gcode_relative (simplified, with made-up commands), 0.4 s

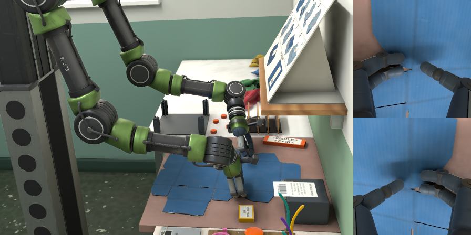R 565 -97 7, 28 22 -93, 0 -97 -23, 23, tips 0 -21 130, 12 20 131, -12 18 129. L 581 103 8, 26 -25 -93, -13 -97 23, 24, tips 0 21 130, 12 -20 130, -12 -19 130. Base. Camera 599 -1331 776, -17 91 -39, 99 15 -7

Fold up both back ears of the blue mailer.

T1 G91 G1 X5.4 Y-0.6 Z-0.7 A0.0 B-0.2 C2.1 S24.9
T1 M100 (middle) 0.0 1.7 1.9
T2 G91 G1 X-3.6 Y-0.3 Z-0.2 A0.1 B0.4 C2.3 S24.4
